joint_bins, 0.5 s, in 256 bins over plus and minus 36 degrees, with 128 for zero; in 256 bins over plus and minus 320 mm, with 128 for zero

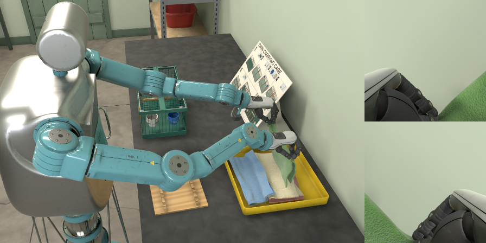R joints 72 5 -65 45 8 -40 57, 758 -79 1015, 47 2 -88, 88 4 47, 0, tips 14 37 124, 21 49 125, 5 48 125. L joints 65 8 -49 51 3 -42 46, 755 117 1014, 47 -1 -88, -88 2 -47, 0, tips 17 -38 125, 22 -51 126, 5 -50 125. Torso joints 365. Base. Camera 259 -943 1855, 11 79 -60, 99 -15 -1

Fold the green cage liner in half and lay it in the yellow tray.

128 128 128 128 128 128 128 0 128 128 128 128 128 128 128 128 128 128 128 128 128 128 128 128 0 128 128 128 128 128 128 128 128 128 128 128 128 128
